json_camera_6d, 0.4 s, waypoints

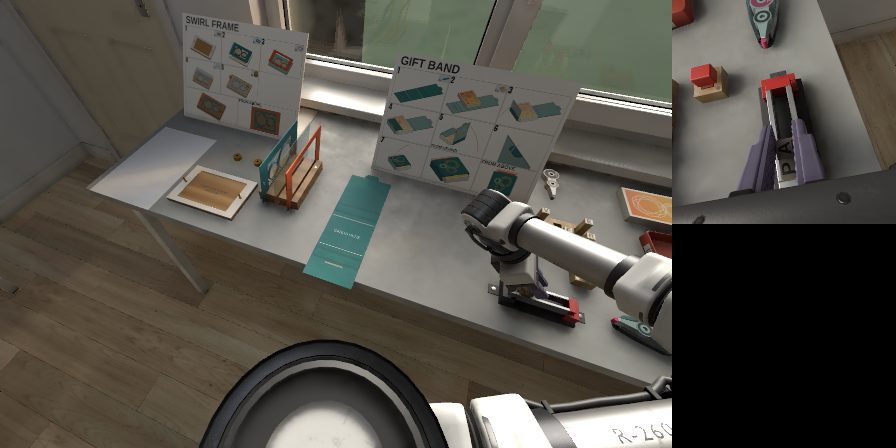R 401 125 606, 66 64 40, -37 73 -57, 17. Base. Camera 616, 0 -61 -79
{"arm": {"position": [0.401, 0.125, 0.606], "rotation": [0.657, -0.233, -0.717, -0.365, 0.733, -0.573], "gripper": 0.017}, "base": [0.000, 0.000, 0.000]}

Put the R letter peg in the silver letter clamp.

{"arm": {"position": [0.402, 0.125, 0.606], "rotation": [0.660, -0.231, -0.715, -0.365, 0.733, -0.575], "gripper": 0.028}, "base": [0.000, 0.000, 0.000]}
